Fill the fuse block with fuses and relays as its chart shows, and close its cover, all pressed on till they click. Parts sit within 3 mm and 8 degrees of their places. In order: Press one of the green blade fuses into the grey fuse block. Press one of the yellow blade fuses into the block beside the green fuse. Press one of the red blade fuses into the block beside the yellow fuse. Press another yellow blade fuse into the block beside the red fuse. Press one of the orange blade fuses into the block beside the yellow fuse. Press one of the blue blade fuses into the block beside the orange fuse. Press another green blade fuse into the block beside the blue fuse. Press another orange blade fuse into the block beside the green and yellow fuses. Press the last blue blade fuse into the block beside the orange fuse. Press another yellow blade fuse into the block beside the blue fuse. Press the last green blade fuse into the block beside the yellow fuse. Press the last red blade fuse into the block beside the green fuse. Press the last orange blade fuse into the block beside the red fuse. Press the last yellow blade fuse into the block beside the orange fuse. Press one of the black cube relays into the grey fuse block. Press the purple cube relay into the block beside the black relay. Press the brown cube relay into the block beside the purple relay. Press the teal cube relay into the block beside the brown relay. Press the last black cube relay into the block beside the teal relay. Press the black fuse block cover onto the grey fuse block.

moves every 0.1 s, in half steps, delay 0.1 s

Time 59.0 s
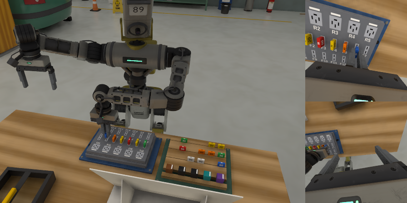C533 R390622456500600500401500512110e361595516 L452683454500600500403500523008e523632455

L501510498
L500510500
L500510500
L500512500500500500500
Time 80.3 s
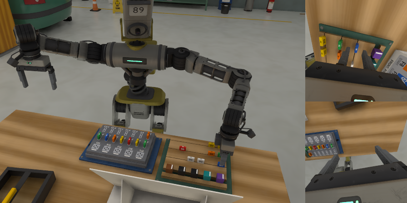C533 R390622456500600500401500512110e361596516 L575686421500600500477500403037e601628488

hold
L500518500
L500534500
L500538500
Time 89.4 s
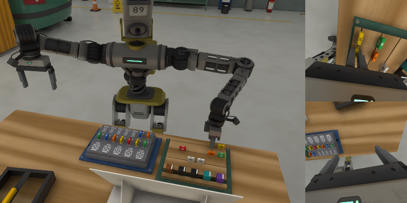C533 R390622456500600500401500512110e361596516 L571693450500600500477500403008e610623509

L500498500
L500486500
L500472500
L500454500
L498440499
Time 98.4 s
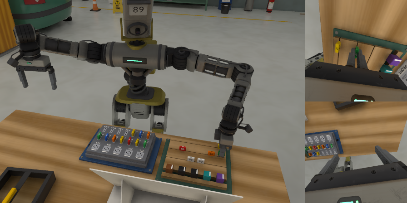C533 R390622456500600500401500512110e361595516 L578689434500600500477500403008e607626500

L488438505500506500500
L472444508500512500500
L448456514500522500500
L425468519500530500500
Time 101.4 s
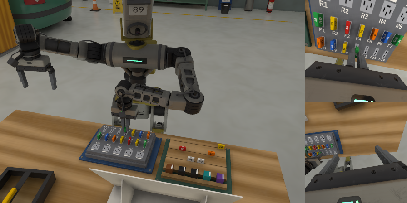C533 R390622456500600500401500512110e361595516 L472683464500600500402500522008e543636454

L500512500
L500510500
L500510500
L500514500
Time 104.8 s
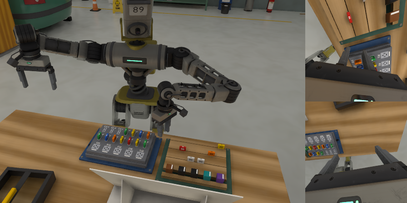C533 R390622456500600500401500512110e361595516 L518676450499600500437499422037e587631472

L572518476500450500500
L554528481500462500500
L534538489500476500500
L521544494500486500500
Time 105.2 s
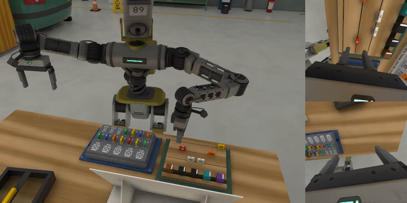C533 R390622456500600500401500512110e361595516 L535680445500600500471500404037e596630482

L509530497
L502512499
hold
hold
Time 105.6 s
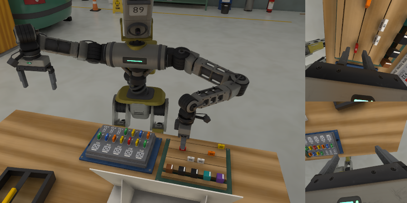C533 R390622456500600500401500512110e361595516 L537686444499600500478500403037e597632484

L498518499
L498534501
L499536502
L500526500500500500463
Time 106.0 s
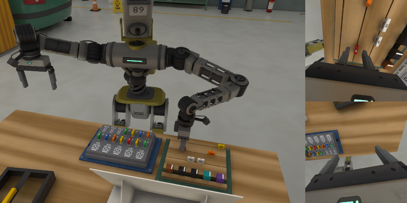C533 R390622456500600500401500512110e361595516 L537690444500600500477500403037e597633484

L500514500
L500506500
L500502500
L500500500
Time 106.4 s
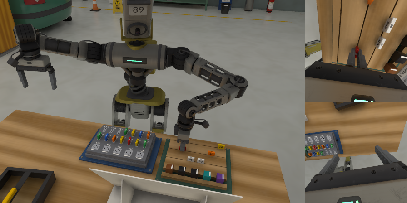C533 R390622457500600500401500512110e361595516 L537693444500600500477500403008e597634484

L500488500
L500472500
L500454500
L498440501
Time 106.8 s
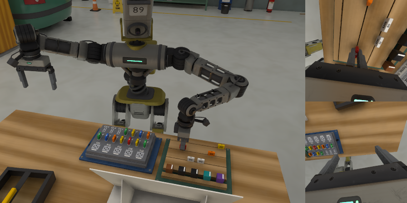C533 R390622456500600500401500512110e361595516 L537689444500600500477500403008e597633484

L486438504500508500500
L471444508500520500500e486480477
L443456516501536498500
L420468524501548498500
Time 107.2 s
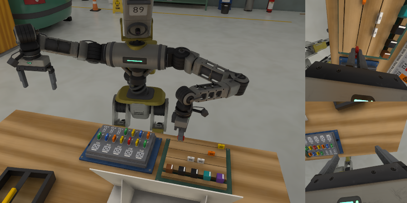C533 R390622456500600500401500512110e361595516 L533677445500600500468500405008e596630482

L394482533500564500500
L378492539500574500500
L371498541500578500500
L371500541500580500500
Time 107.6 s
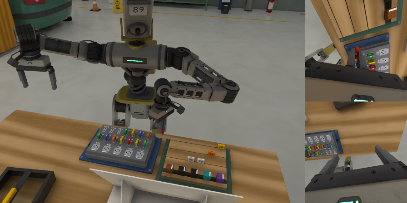C533 R390622456500600500401500512110e361595516 L509673453501600500427500432008e581631468

L371500539501580502500e383500446
L371500539501578502500
L382502538499572502500
L396506534499564502500
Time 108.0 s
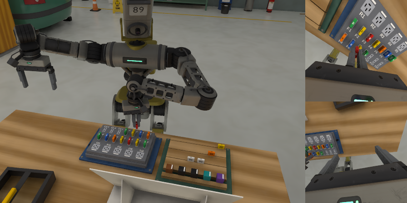C533 R390622456500600500401500512110e361595516 L482673461501600501401501484008e555631455

L417516525499550502500
L439526517500536500500
L461538511500524500500
L477542508499514502500
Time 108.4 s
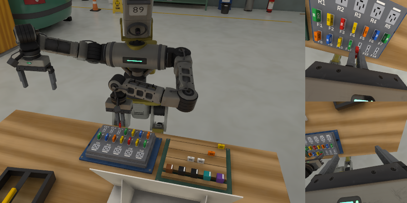C533 R390622456500600500401500512110e361595516 L465677466501600500402501518008e536632453

L491528503
L498510501
L500502500500500500500
hold
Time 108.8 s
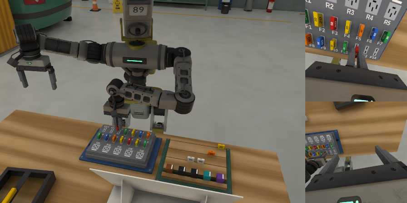C533 R390622456500600500401500512110e361595516 L463682467500600500403500522008e534635454

hold
L500504500
L500508500
L501510498
L501510498
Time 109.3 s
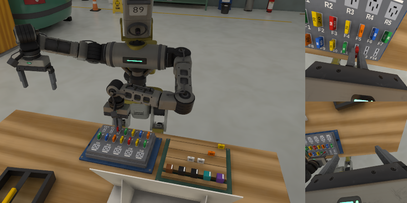C533 R390622456500600500401500512110e361595516 L463684467500600500403500523008e534636454

L500512500
L500514500
L500516500
L500514500
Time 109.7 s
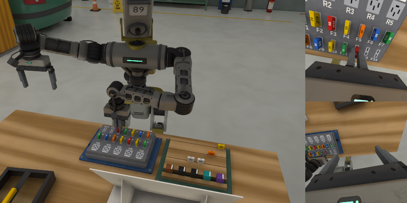C533 R390622457500600500401500512110e361595516 L464685467500600500403500523008e534637455

L500516500
L500520500
L500524500
L500522500
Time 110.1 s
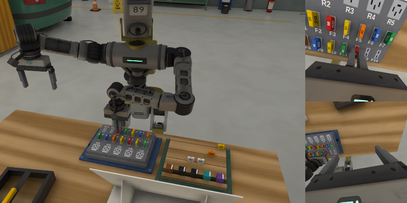C533 R390622457500600500401500512110e361595516 L464687467500600500403500523008e534637455

hold
hold
L500510500
L500502500500500500513
L500500500
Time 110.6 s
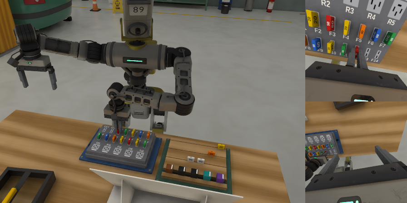C533 R390623457500600500401500512110e361595516 L464687467500600500403500523008e534638455

hold
hold
L500498500
L500490500
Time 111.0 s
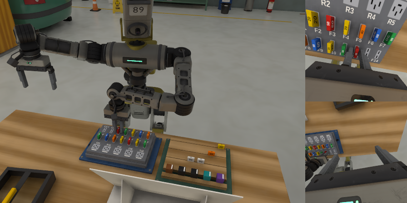C533 R390622456500600500401500512110e361595516 L464687467500600500403500523021e534638455

L501478498
L501466498
L502460499e502476494
L511466497500494500500e510476495
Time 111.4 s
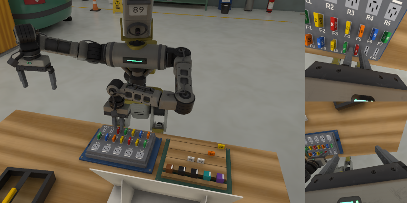C533 R390622456500600500401500512110e361595516 L464681466500600500403500523021e534636454

L527476493500488500500
L550486486500478500500
L573490478500468500516
L596494472502458501500
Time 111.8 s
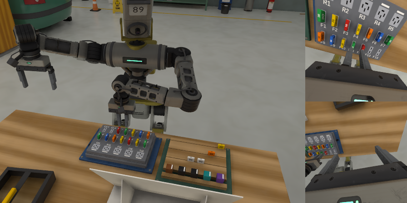C533 R390622456500600500401500512110e361595516 L471677464500600499401500511026e540632453

L610498468502452499500
L617500466501450498500
L617502466500450500500
L616502468500450500500
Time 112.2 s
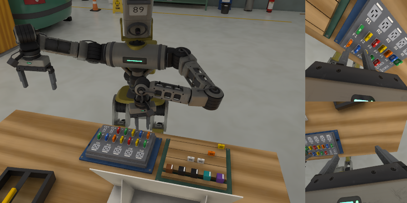C533 R390622456500600500401500512110e361595516 L495676457500600500403500475037e563633458

L616500468501450498500e603486560
L617500466501450498500e595480566
L617500466500450500500
L617500466500450500500
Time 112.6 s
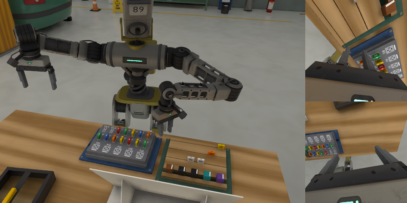C533 R390623456500600500401500512110e361595516 L520676450500600500419500441037e586630471

L617500466501450498500
L617502466501450498500
L615502465500450500500
L607502469500454500500
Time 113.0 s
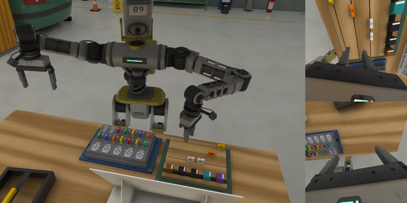C533 R390622456500600500401500512110e361595516 L545676443499600500446500416037e600627487

L593506474501460498500
L573518478499468498500
L555528483498476499500
L536540490500484500500
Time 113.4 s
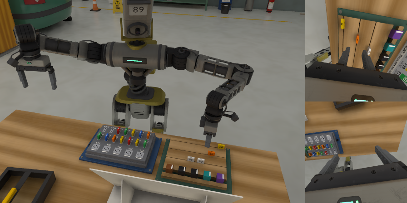C533 R390622456500600500401500512110e361595516 L564679438500600500472500404037e605625496

L520544496501490498500
L509530498
L502512499
hold
